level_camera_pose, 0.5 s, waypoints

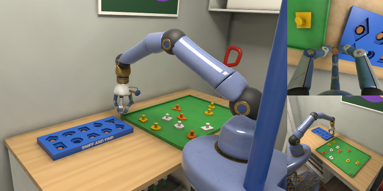R -84 482 1160, 0 100 1, -90 0 -44, 17, tips 0 -17 146, 14 9 146, -14 8 146. Base. Camera 553, 2 32 95, 100 -5 0
R479620540500600501410500456017t500500500i500500500m500500500 B500500500

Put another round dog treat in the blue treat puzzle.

R456622523500600500410500456003t500504498i496498498m505498498
